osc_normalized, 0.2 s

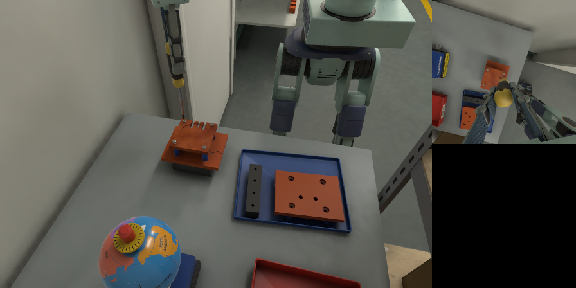R 405 -407 272, 0 -1 -100, -90 -44 0, 31. Base. Camera 902 -241 589, -65 -12 -75, -14 99 -3

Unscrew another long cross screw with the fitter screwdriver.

[0.005, -0.003, -0.002, 0.005, -0.008, -0.666, 0.68, 0.000, 0.000, 0.000]
